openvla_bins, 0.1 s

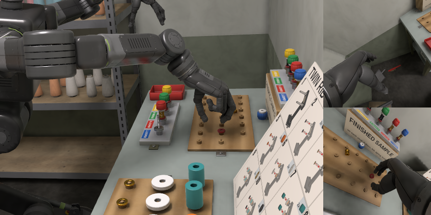R 135 25 1077, 10 92 38, 99 -3 -17, 31, tips 15 24 124, 24 70 126, 6 69 125, -10 40 66, -21 40 59. L -56 -315 1563, 7 92 39, -99 11 -8, 96, tips 15 12 123, 21 -106 124, 4 -106 125, -13 -107 122, -28 -104 102. Base. Camera 508, -7 -92 -39

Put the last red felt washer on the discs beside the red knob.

130 129 128 128 128 128 82 128 128 128 128 128 128 128 128 128 128 128 128 128 128 128 128 128 128 128 128 128 255 128 128 128 128 128 128 128 128 128 128 128 128 128 128 128 128 128 128
